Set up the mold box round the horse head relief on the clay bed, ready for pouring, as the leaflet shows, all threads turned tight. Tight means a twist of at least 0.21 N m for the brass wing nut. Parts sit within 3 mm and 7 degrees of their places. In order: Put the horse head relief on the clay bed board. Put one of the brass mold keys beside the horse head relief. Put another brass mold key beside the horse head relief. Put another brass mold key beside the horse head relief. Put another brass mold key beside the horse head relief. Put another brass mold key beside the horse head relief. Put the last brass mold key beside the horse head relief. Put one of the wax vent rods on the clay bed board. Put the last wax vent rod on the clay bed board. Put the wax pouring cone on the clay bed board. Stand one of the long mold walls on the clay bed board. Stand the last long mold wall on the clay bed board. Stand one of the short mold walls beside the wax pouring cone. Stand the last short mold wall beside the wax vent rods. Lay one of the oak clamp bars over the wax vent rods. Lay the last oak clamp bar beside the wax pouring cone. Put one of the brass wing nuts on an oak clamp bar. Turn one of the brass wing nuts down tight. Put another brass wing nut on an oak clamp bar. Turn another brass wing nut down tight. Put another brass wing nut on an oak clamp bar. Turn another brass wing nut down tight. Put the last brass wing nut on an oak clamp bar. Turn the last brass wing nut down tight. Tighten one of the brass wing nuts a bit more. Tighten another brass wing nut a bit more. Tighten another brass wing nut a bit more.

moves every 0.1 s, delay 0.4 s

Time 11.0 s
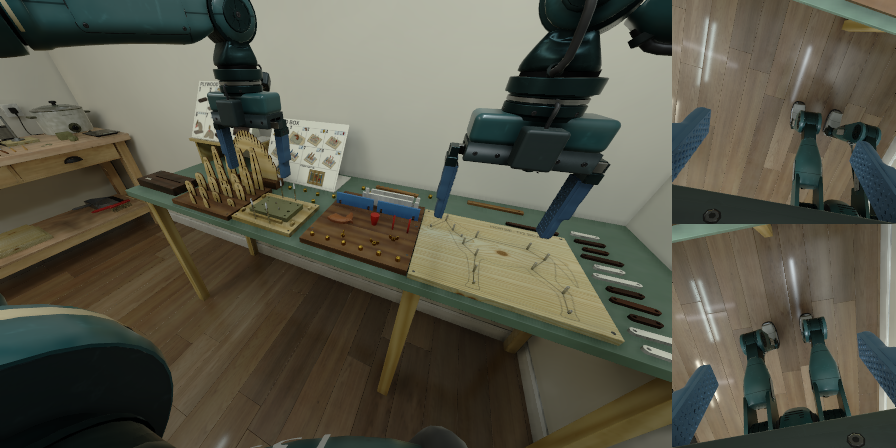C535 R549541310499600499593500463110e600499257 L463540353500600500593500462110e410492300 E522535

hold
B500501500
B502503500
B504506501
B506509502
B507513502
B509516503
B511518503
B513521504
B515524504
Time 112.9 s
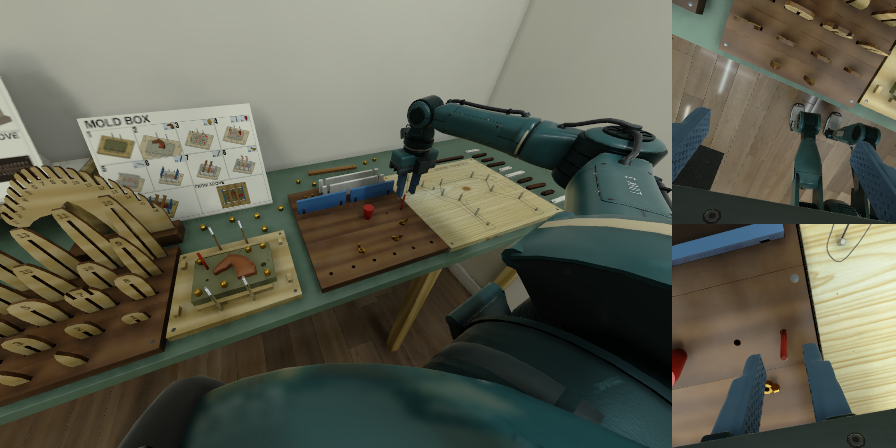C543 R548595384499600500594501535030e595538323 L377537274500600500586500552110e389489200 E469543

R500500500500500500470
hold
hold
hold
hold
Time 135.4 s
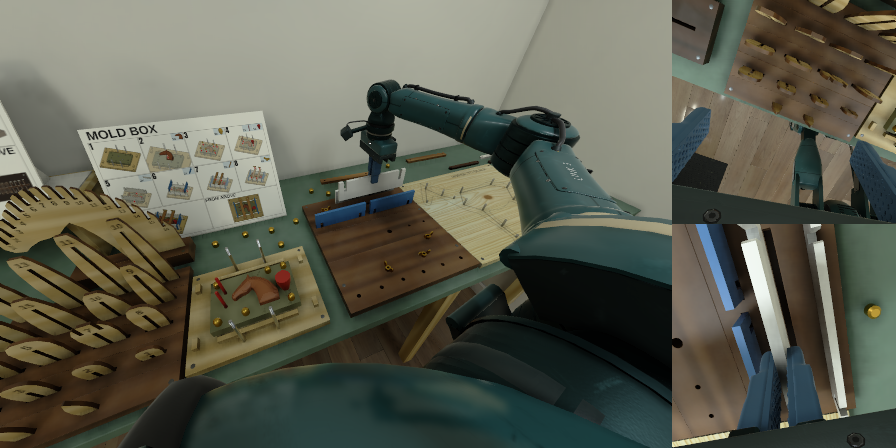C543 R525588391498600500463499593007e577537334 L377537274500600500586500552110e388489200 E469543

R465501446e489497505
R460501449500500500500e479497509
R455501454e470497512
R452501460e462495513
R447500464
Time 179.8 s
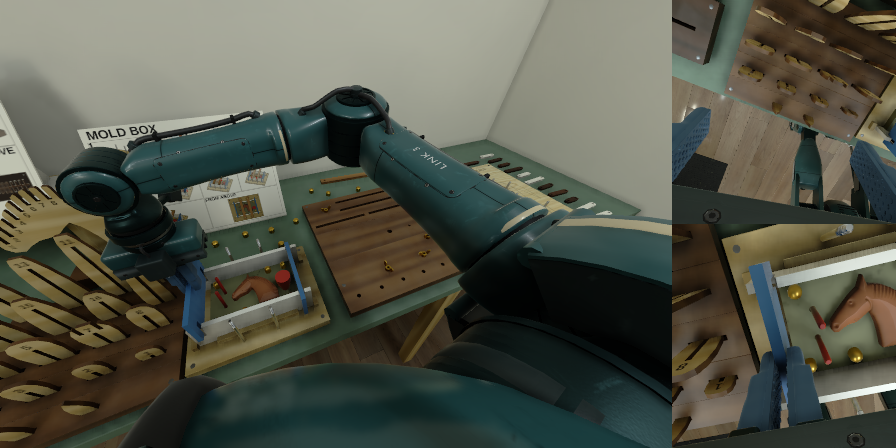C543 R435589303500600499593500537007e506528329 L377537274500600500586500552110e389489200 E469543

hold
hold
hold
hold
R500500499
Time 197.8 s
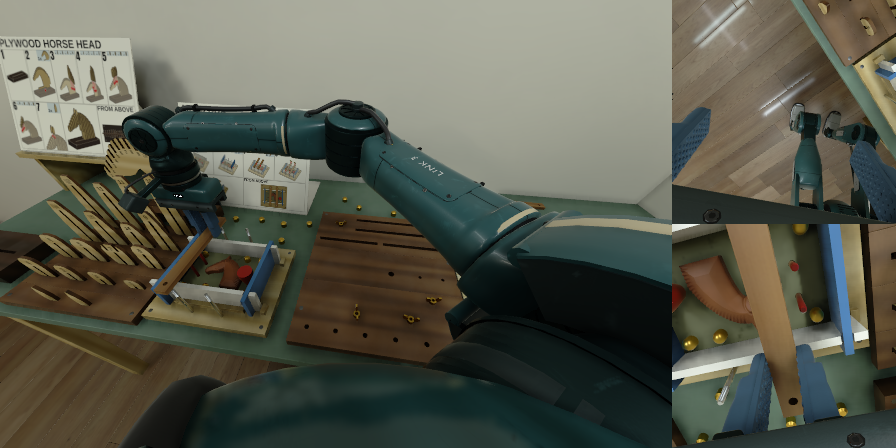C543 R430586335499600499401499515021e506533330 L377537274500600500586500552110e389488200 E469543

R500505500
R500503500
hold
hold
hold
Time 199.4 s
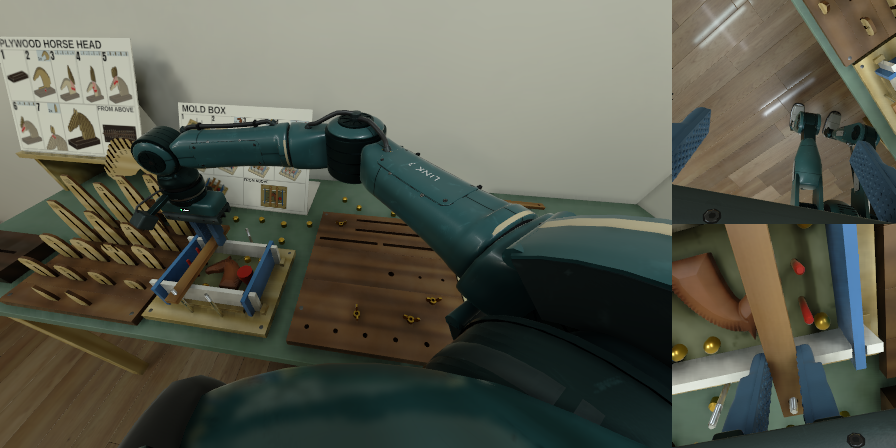C543 R430593335499600502401499514021e507536331 L377537274500600500586500552110e389488200 E469543

R502501501
R500501501500500500500
R497501501500502500500
R498501499501501500500
R500501497501500500500
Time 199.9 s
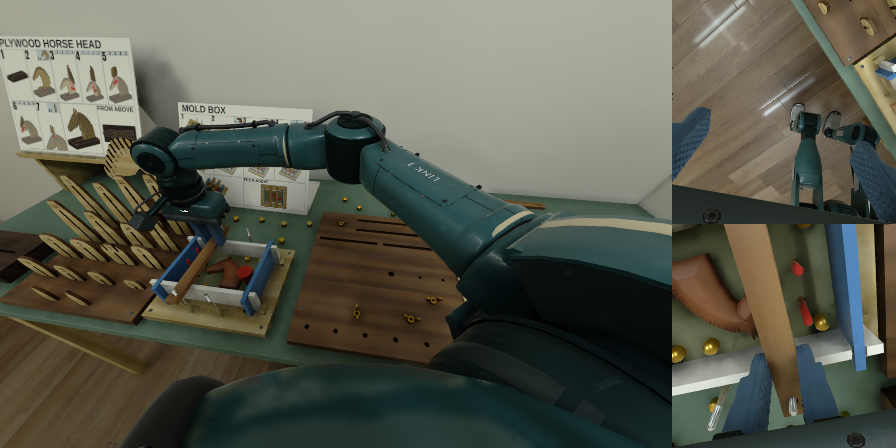C543 R430594335499600503401499515021e507536330 L377537274500600500586500552110e389488200 E469543

R502502499501499500500
R502502501
R499502502500500500500
R496502502501502500500
R497502500501501500500
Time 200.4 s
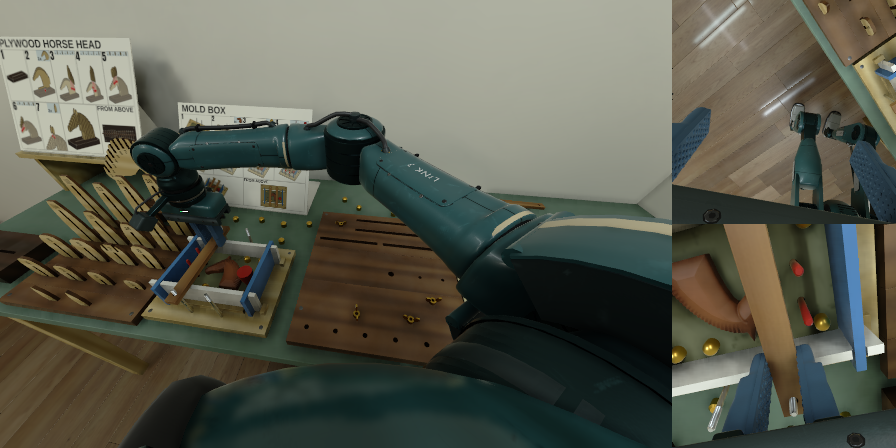C543 R430594335499600503401499515021e506536330 L377537274500600500586500552110e389488200 E469543

R499502499501500500500
R500502499
hold
hold
hold
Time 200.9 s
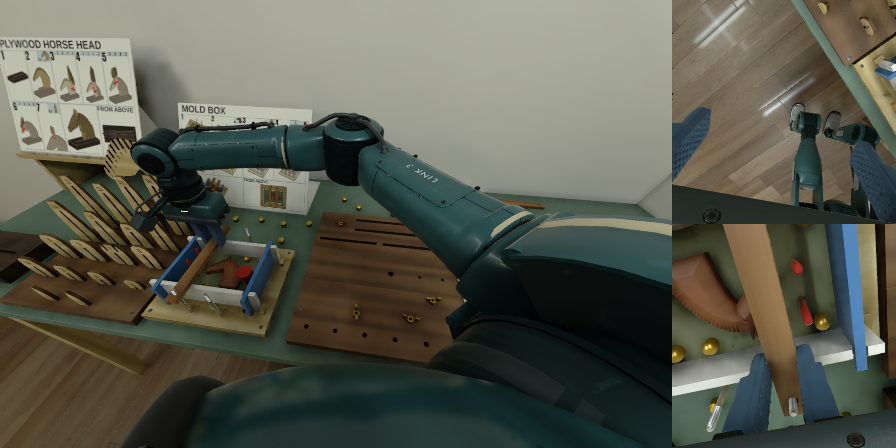C543 R430594335500600502401499515021e506537330 L377537274500600500586500552110e388488200 E469543

R500502500500500500510
R500502500500500500509
hold
R500501501501500500500
R500497501
R500490500
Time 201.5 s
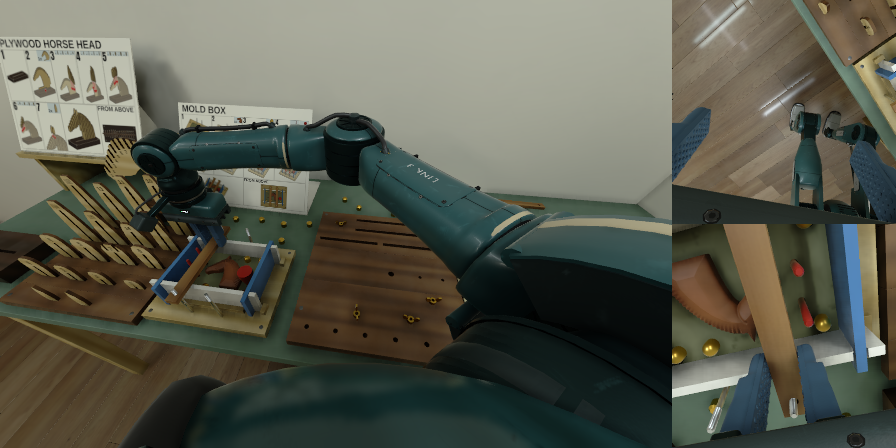C543 R430594335499600502401499515027e506537330 L377537274500600500586500552110e389488200 E469543

R505479502500501500500e505486502
R513467505500504500500e514480506
R528467510500510500518e528480512
R546480516500517501500
R559494521499521500500
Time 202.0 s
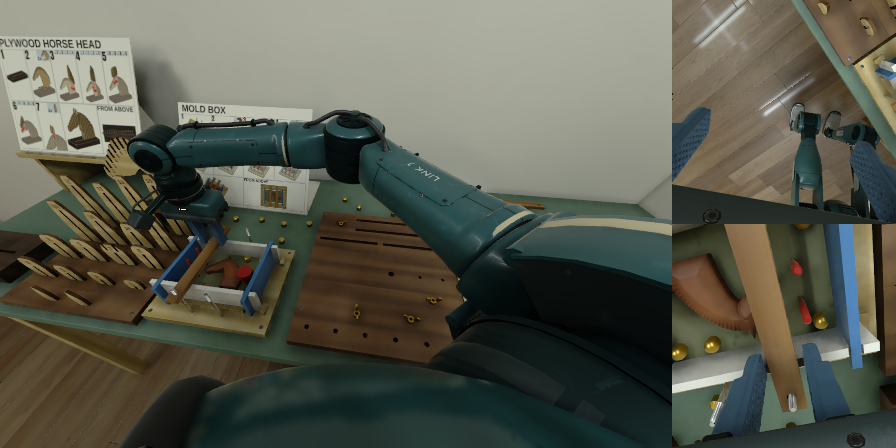C543 R430591335499600503401499515030e506536330 L377537274500600500586500552110e389488200 E469543

R562498523499522500500
R563500523499523500500e559500512
R563500522499523500500e561498506
R563500522499523500500
R563500522499522499500
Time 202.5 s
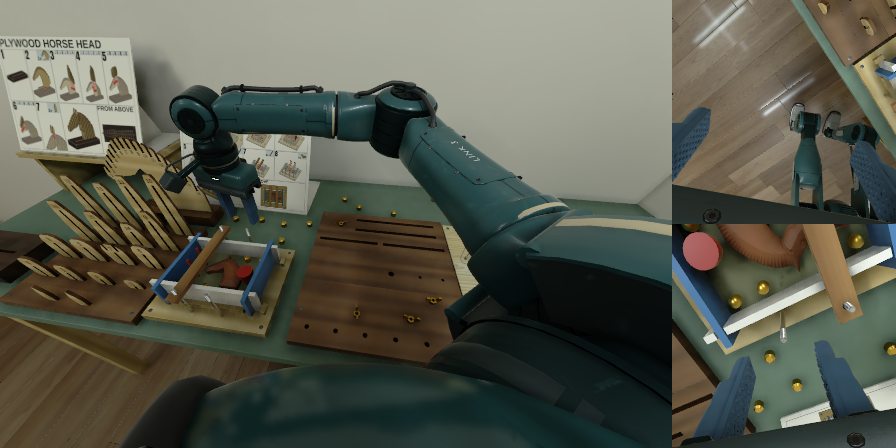C543 R448581341499600503407498536048e524529337 L377537274500600500586500552110e389488200 E469543

R562499522499522499500
R563499522500522500500
R562500522500522500500e549501486
R561500522499522500500
R562499522499523500500
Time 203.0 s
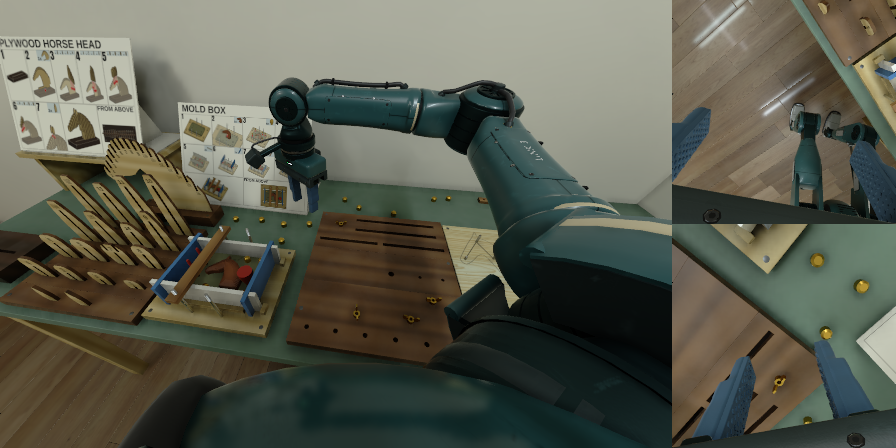C543 R484580354500600502432499573048e555529340 L377537274500600500586500552110e389488200 E469543

R562499522500522500500
R562499522500522499500
R562499522500522500500
R562499522500522500500
R562500522500522500500
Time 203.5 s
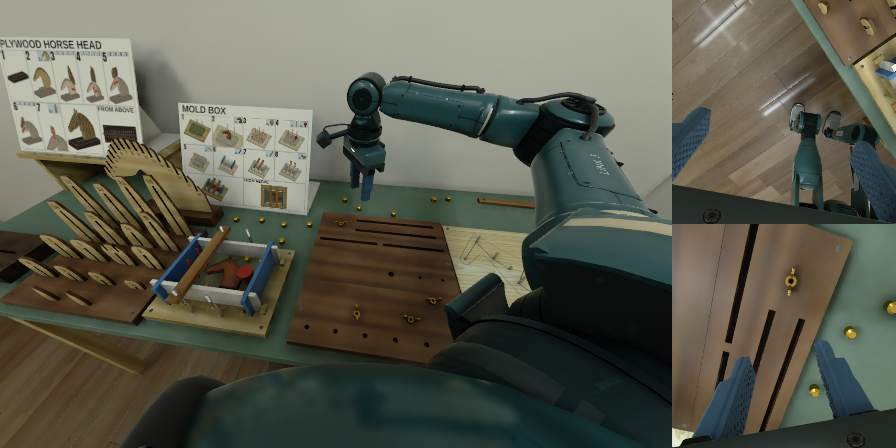C543 R517580366500600501466499594048e581532332 L377537274500600500586500552110e389489200 E469543

R561500522500523500500
R560499522500522500500
R553501519500519499500
R538506514500513499500e504498494
R522506508500508500500
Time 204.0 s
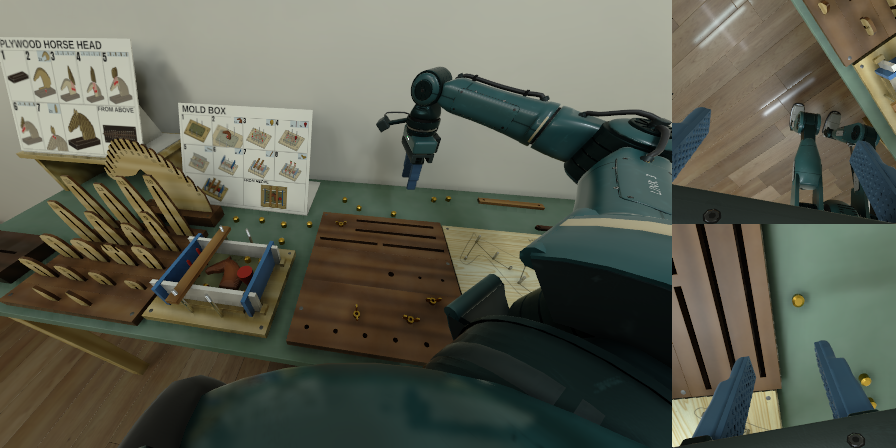C543 R549580378500600500506500600048e597535322 L377537274500600500586500552110e388489200 E469543

R509503504
hold
hold
hold
hold
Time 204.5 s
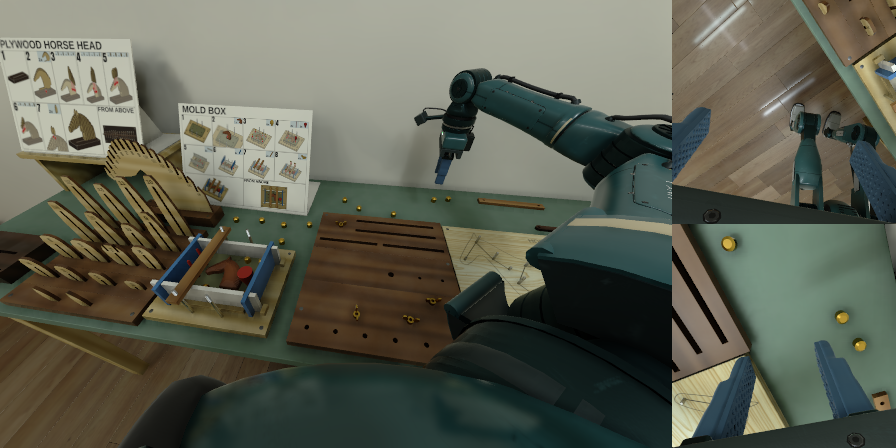C543 R570582386499600500532500595048e601536317 L377538274500600500586500552110e388489200 E469543

hold
B495499501
B486496503
B475492505
B464488507
B455485508
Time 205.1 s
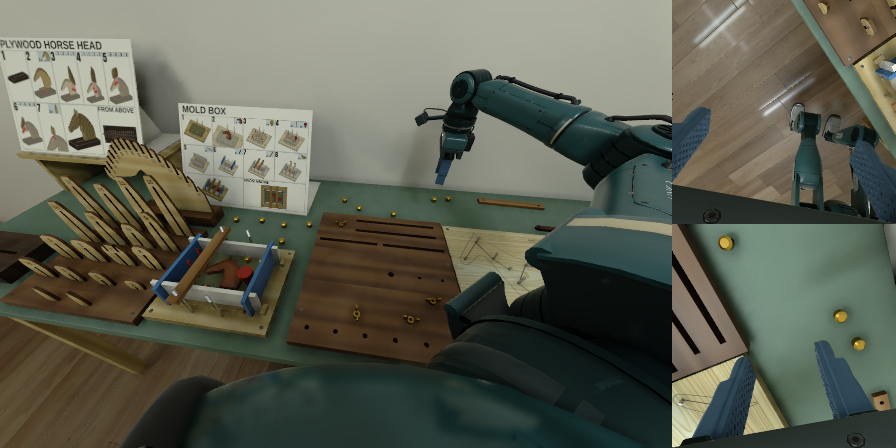C543 R570582386500600500532500595048e601536317 L377538274500600500586500552110e388489200 E469543

B449482509
B443480511
B438479512
B435478513
B434478513
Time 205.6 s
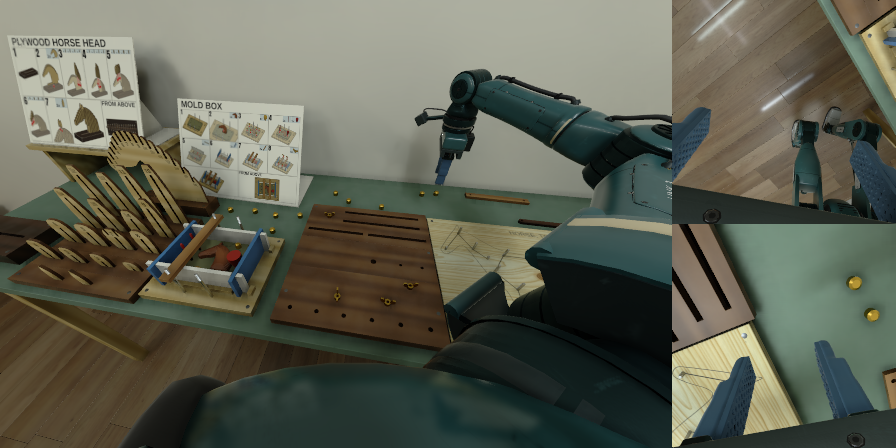C543 R570582386500600500532500595048e599536319 L377538274501600500586500552110e386489202 E469543

B435478513
B438479512
B442480511
B448482510
R500500500 B456485508
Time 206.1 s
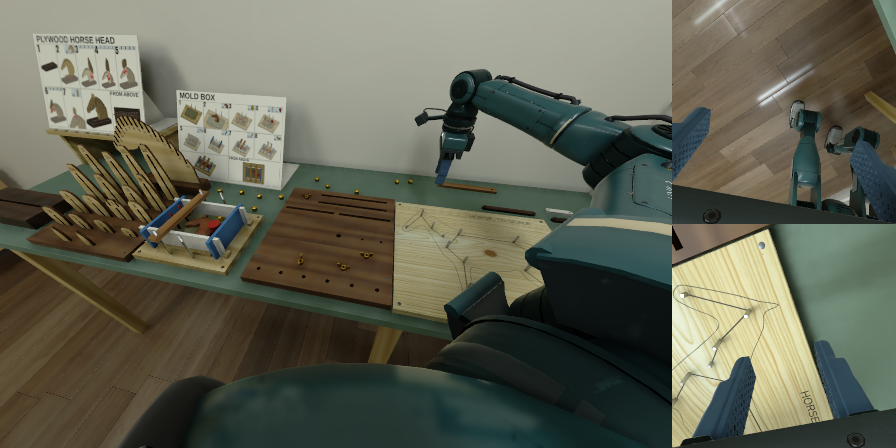C543 R570582386500600500532500595048e601536318 L377538274500600500586500552110e388489200 E469543

B464488507
B473491505
B484495503
B494498501
B499497501
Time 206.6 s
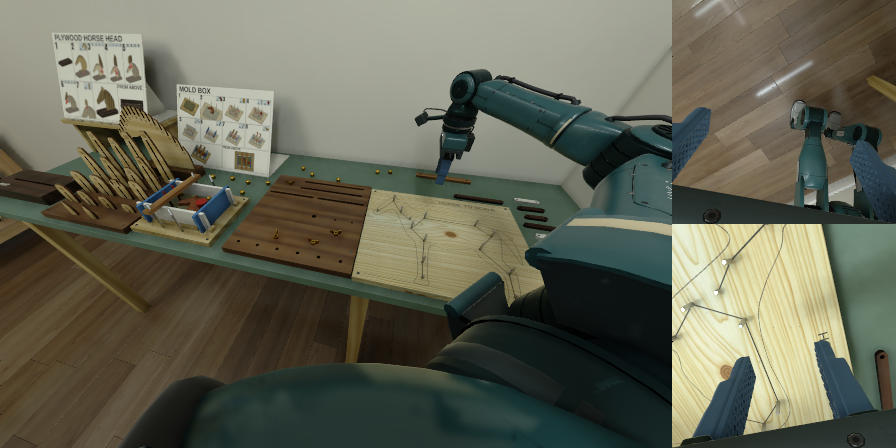C543 R570582386500600500532500595048e600536319 L377537274500600500586500552110e387489202 E469543

B501493501
B500488502
B500483502
B499478503
B500474504
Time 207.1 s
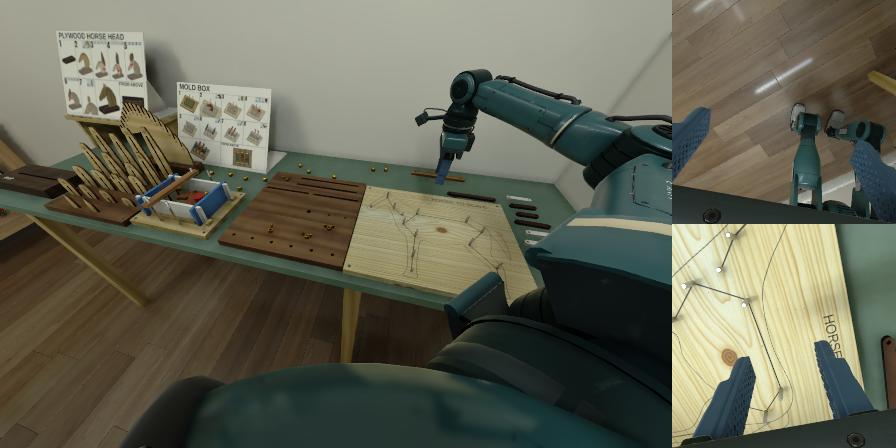C543 R570582386500600500532500595048e602536317 L377538274501600500586499552110e389489200 E469543

B500471504
B500468504
B499465505
B500463505
B500462505
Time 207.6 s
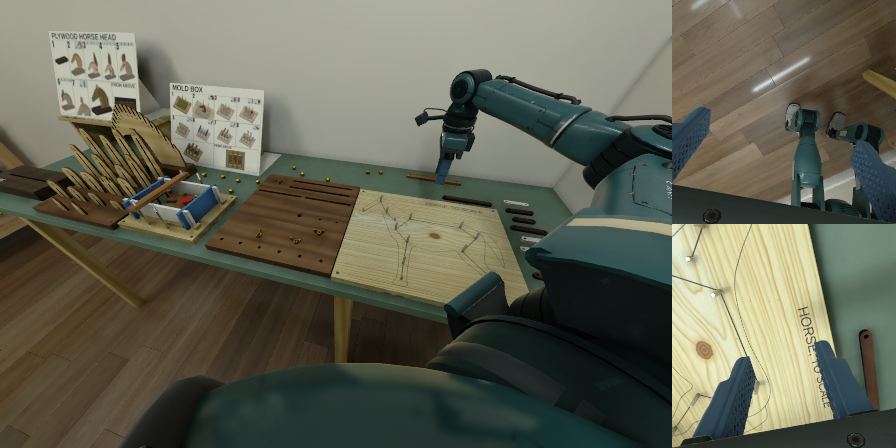C543 R570582386500600500532500595048e600536317 L377538274500600500586500552110e387489200 E469543

B500461505
B500462506
B500462506
B500464505
B500466505
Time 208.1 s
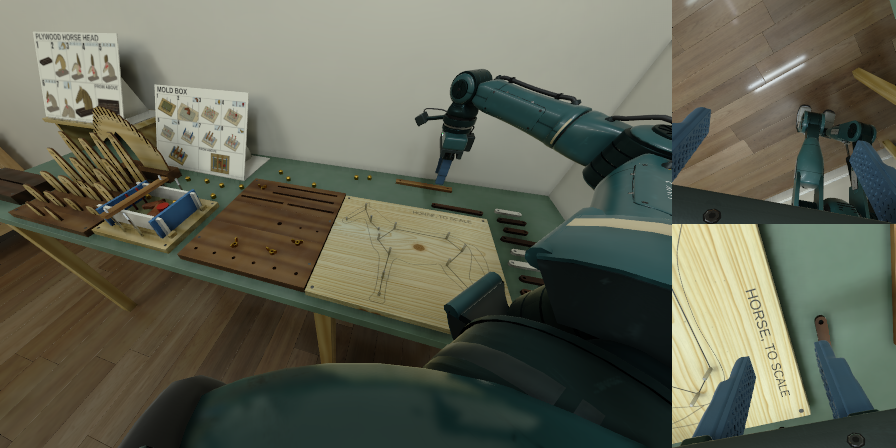C543 R570582386500600500532500595048e600536316 L377538274500600500586500552110e387489199 E469543

B500468504
B500470504
B500474503
B500478503
B500483503
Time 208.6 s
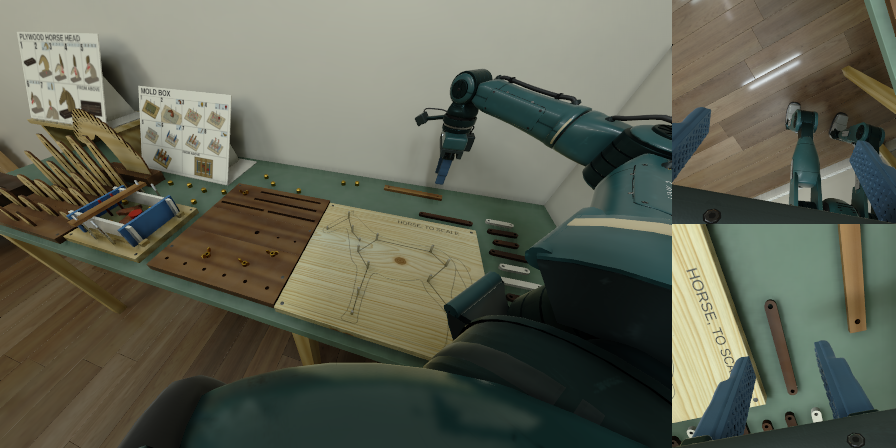C543 R570582386500600500532500595048e600536316 L377538274500600500586500552110e387489200 E469543

B500488502
B500492501
hold
hold
hold
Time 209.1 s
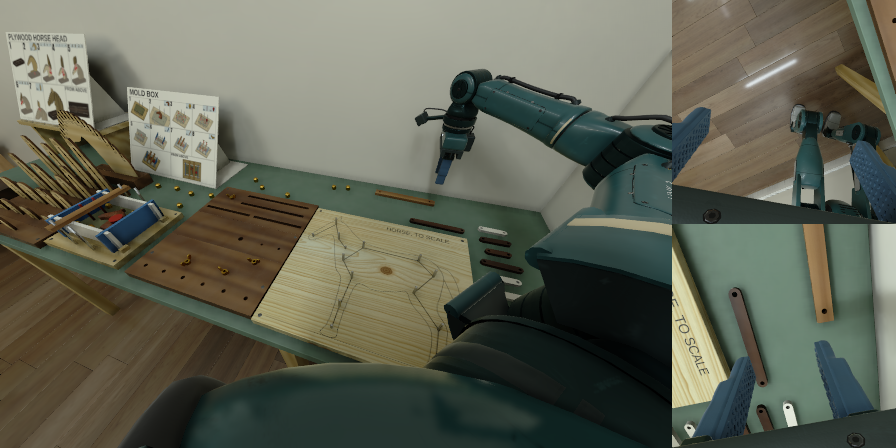C543 R570582386500600500532500595048e601536317 L377537274500600500586500552110e388489200 E469543

R500507505
R501517511
R501526516
R501530519
R501527517
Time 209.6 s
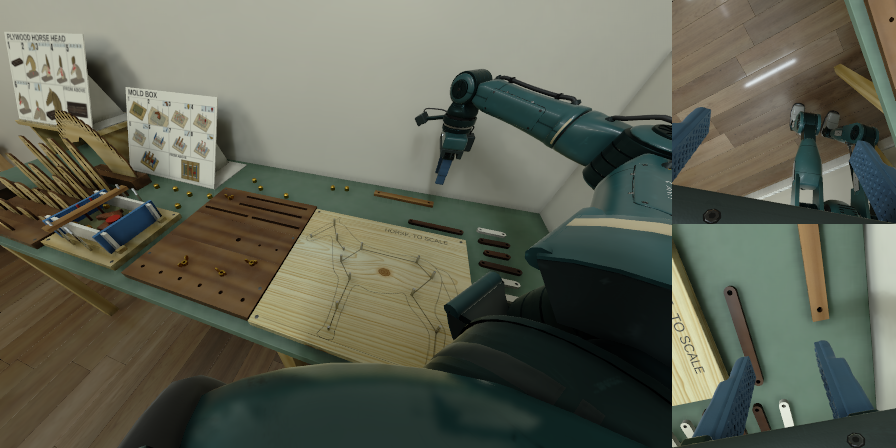C543 R570582386500600500532500595048e601536318 L377538274500600500586500552110e389489200 E469543

R501520513
R501510507
hold
R500500500
hold
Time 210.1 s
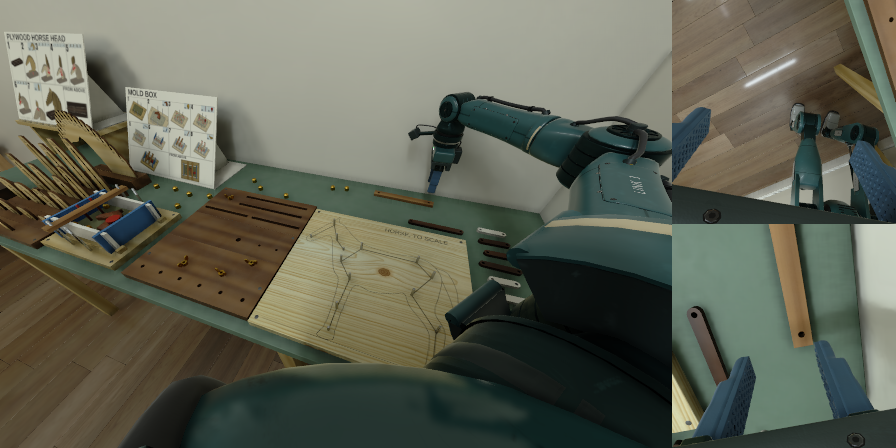C543 R571595394500600500532501595048e596537322 L377538274500600500586500552110e388489200 E469543

R499502501
R496511504
R493521508500501499500
R492526509500502499500
R492525509501503500500
R495515506501502500500
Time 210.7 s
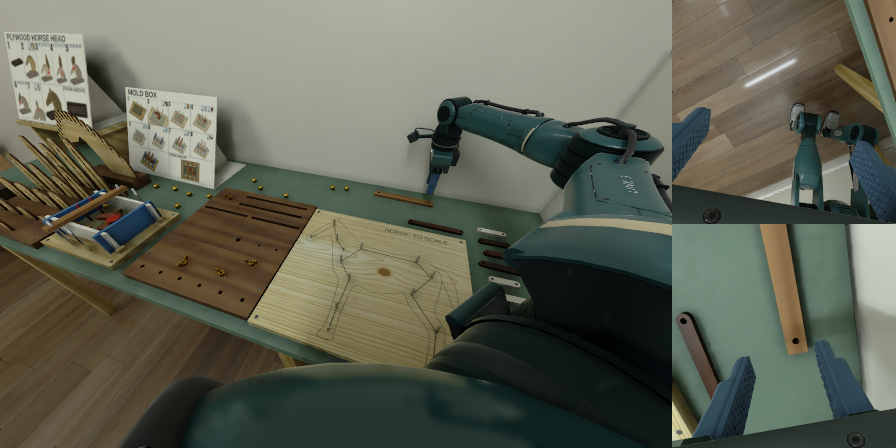C543 R571597396500600500532500595048e594538324 L377538274500600500586500552110e388489200 E469543

R498505502
hold
hold
R500507500500500500486
R501513500
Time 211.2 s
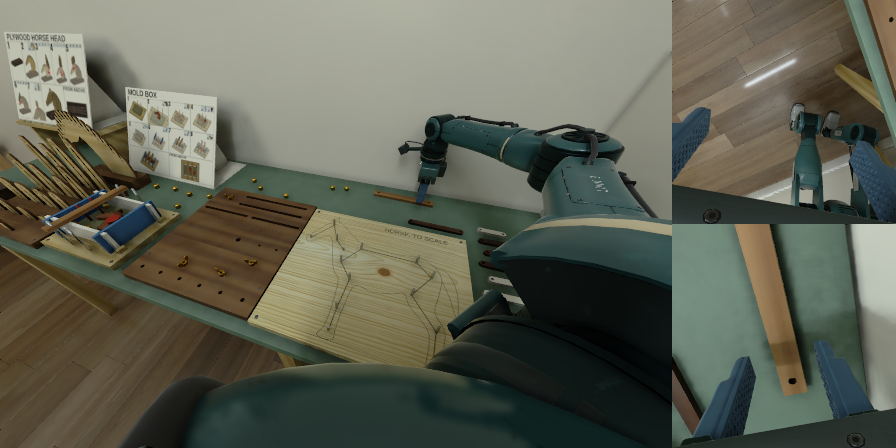C543 R567608399500600500535500594048e589541328 L377538274500600500586500552110e388489200 E469543

R501516499
R500513499
R499508500
hold
R500502500
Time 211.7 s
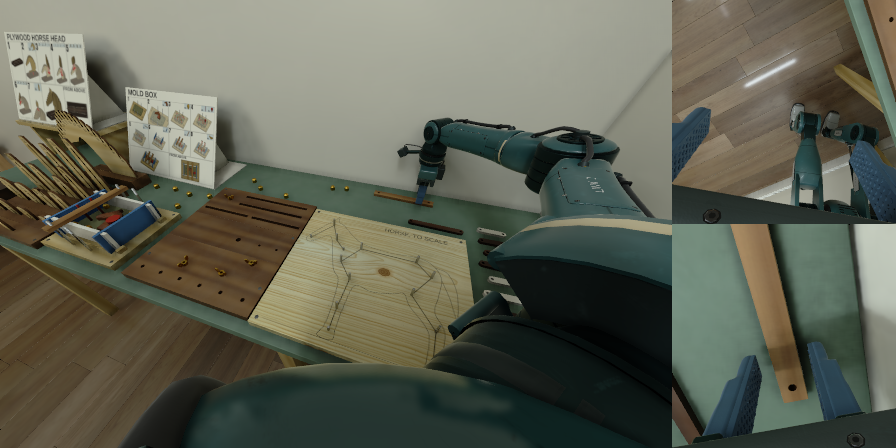C543 R567611399500600500535499594034e588542328 L377538274500600500586500552110e389489200 E469543

R500502500500500500466
hold
hold
hold
hold
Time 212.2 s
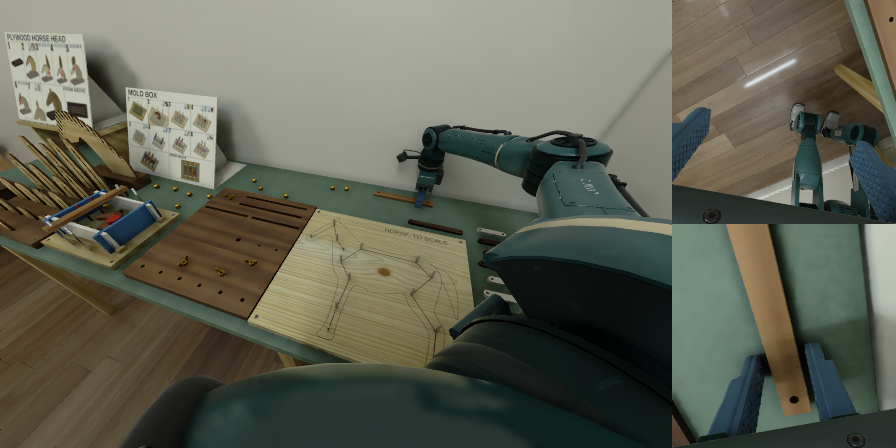C543 R567614399500600500535500594034e588543328 L377538274500600500586500552110e389489200 E469543

hold
R500495501
R500487501
R496471497500501500500e506488497
R489460492500503500500e509485495
R476461481500507500500e511487492
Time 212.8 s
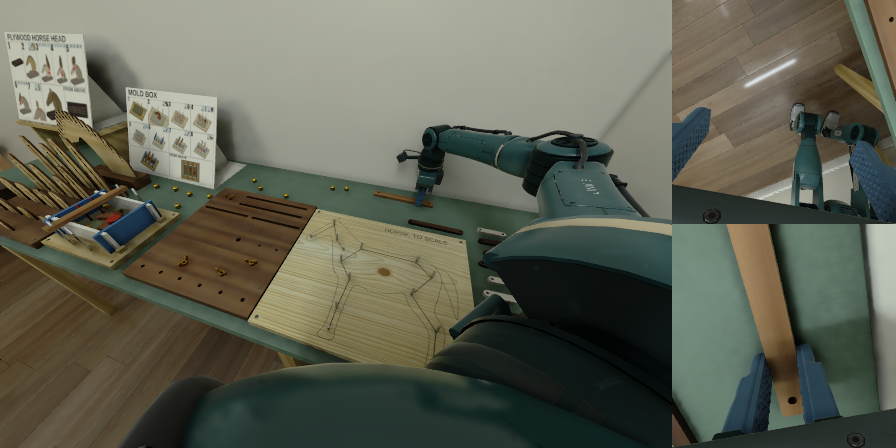C543 R567614399500600500535500594021e588543328 L377538274500600500586500552110e389489200 E469543

R462470470500511500500e512491490
R454479463500514500500
R451484460499515500500
R450486460499515501500
R449487460499514501500
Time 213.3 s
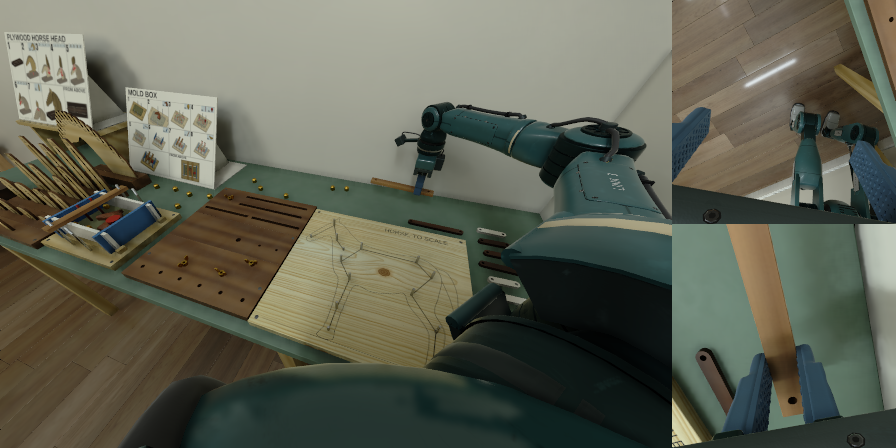C543 R560598394501600501541499591021e592539326 L377538274500600500586500552110e388489200 E469543

R449487460499514501500
R449487460499515500500e484493511
R449487460500515500500e480489513
R449487460500514500500
R450487460499514501500
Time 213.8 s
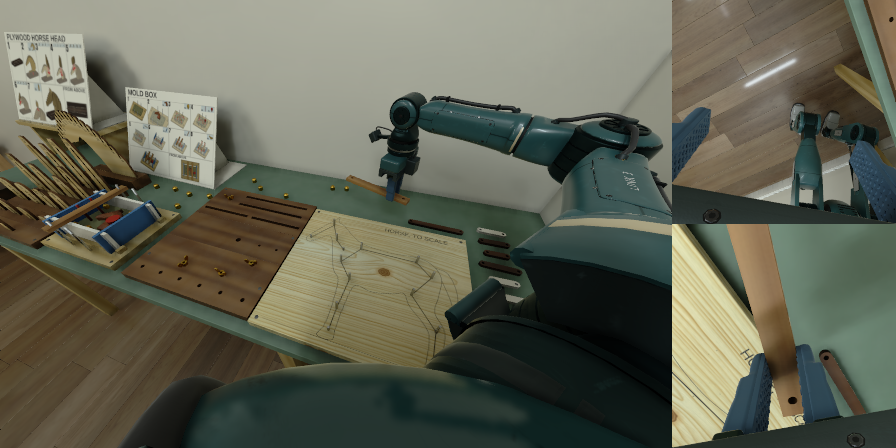C543 R534590373501600500563499577021e593536325 L377538274500600500586500552110e388489200 E469543

R450487460499515501500
R449486460500515501500
R449486460500515501500e457488515
R450486461499515501500e455485512
R450487461499515501500e451483509
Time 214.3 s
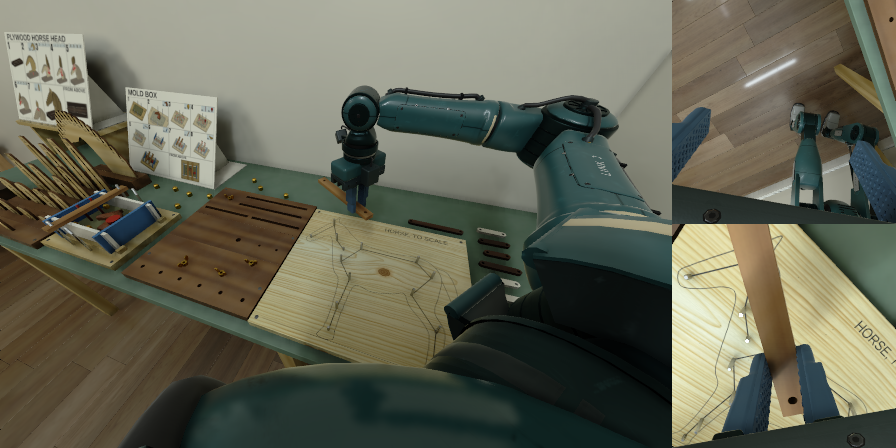C543 R511583354501600500580500560021e582532331 L377538274500600500586500552110e388489200 E469543

R450487461500514501500
R453487463500514501500
R461489469500511501500
R472493478500508501500
R485496488
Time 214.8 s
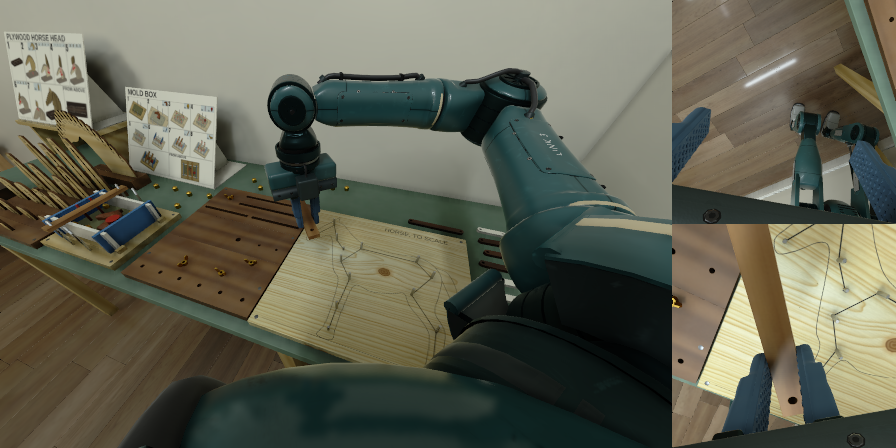C543 R482575331500600498594500534021e560525339 L377537274500600500586500552110e389489200 E469543

R495498496500502500500
hold
hold
hold
hold
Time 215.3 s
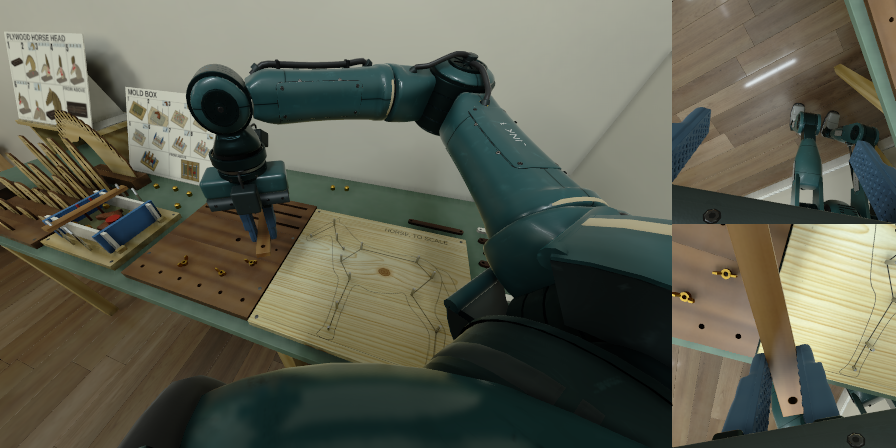C543 R467571319500600499598501520021e540521339 L377537274500600500586500552110e389489200 E469543

hold
R501501501
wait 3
B500501500
B500505499
B499512497
B498518495
R499499499500500500500 B498524494
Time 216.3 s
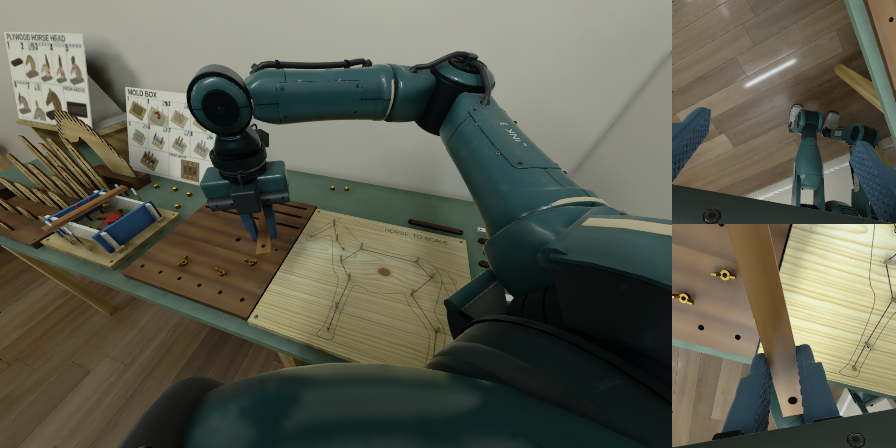C543 R467571319500600498598500520021e540521339 L377537274500600500586500552110e388489200 E469543

B498528493
B498532493
R499500500 B498535492
B497536491
B497536491
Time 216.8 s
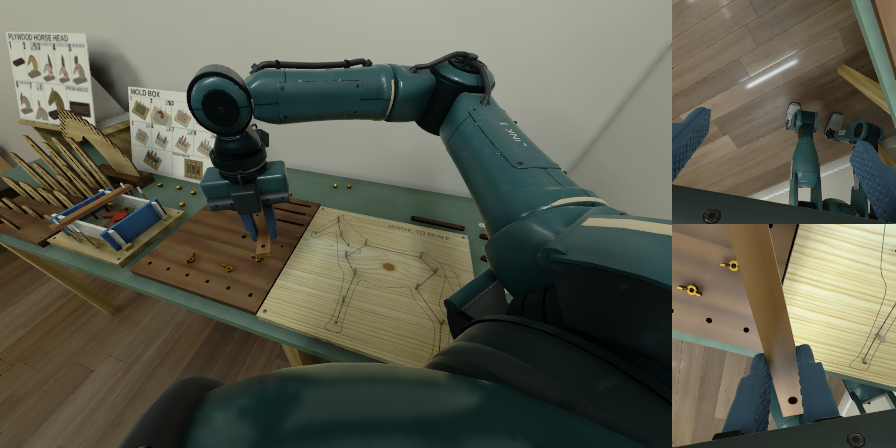C543 R467571319500600498598500520021e540521339 L377537274500600500586500552110e388489200 E469543

B497535491
B498533492
B498530493
B498526494
B499521495
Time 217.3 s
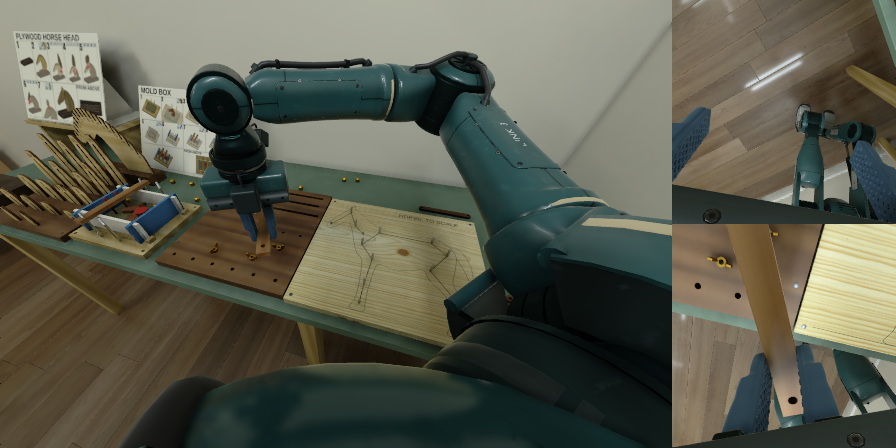C543 R467571319500600498598500520021e540521339 L377537274500600500586500552110e389489200 E469543

B499515496
B499509498
hold
B502502499
B504504498
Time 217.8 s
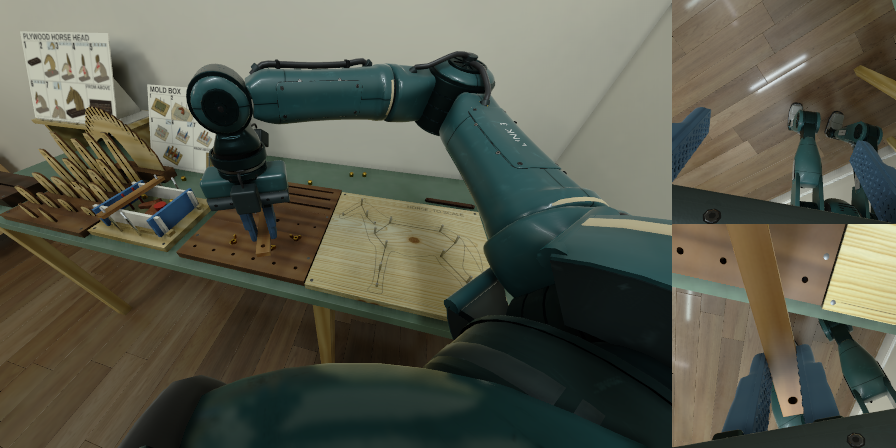C543 R467571319500600498598500520021e540521338 L377538274500600500586500552110e388489200 E469543

B506508496
B507511494
B509514493
B511516492
B513519490
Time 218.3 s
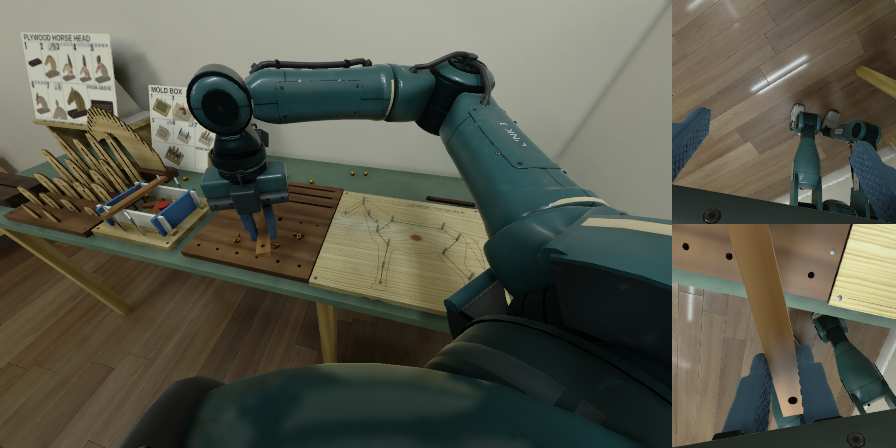C543 R467571319500600498598501520021e540521339 L377537274500600500586500552110e388489201 E469543

B515521489
B517524488
B518526487
B520529485
B521530484
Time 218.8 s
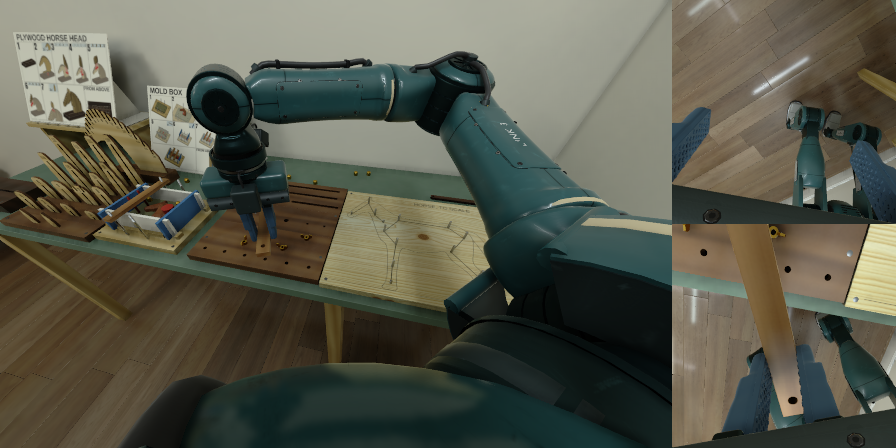C543 R467571319500600498598501520021e540521339 L377537274500600500586500552110e388489200 E469543

B523532483
B524534482
B525535482
B526537481
B527538480
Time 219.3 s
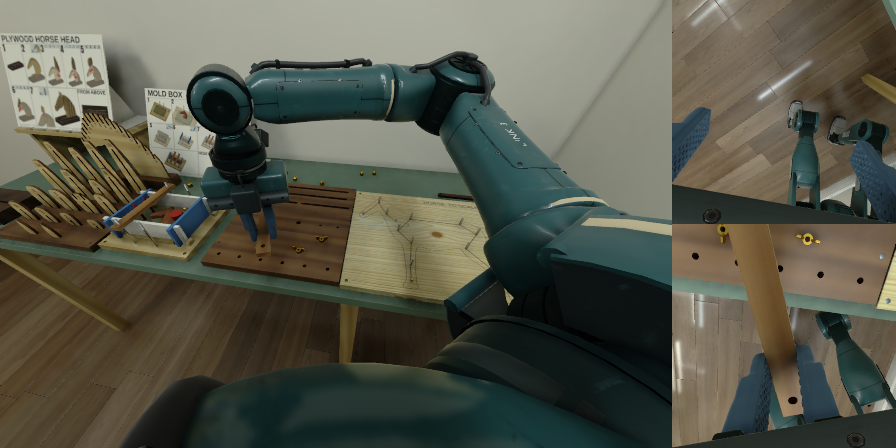C543 R467571319500600498598501520021e540521339 L377537274500600500586500552110e388489200 E469543

B528539480
B528540479
B528540479
B529540479
B530540479
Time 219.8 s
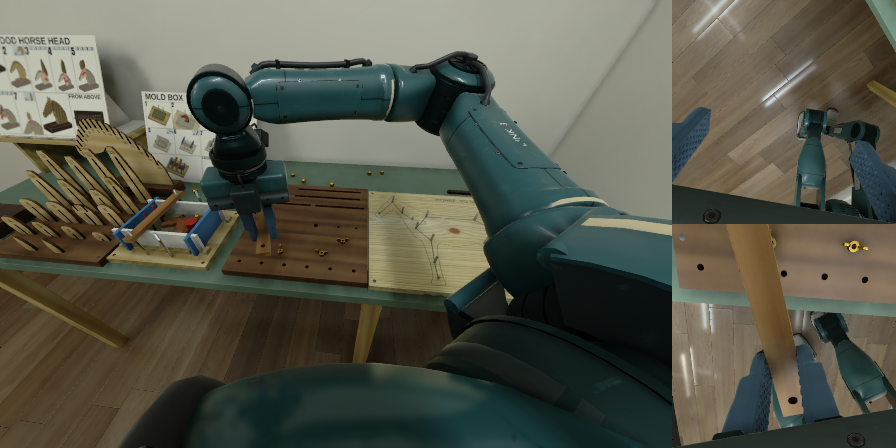C543 R467571319500600498598501520021e539521339 L377537274500600500586500552110e386489201 E469543

B529540479
B528540479
B528540479
R500500500 B528539480
B527539480
